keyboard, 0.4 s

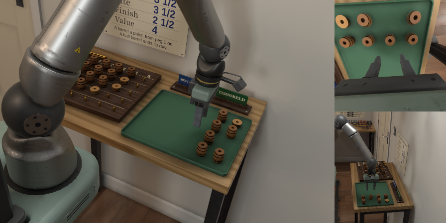R 150 587 783, -1 100 0, -40 0 -92, 46. Base. Camera 1526, 6 59 81, 100 -9 0

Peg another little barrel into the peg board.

> d29 f16 s15
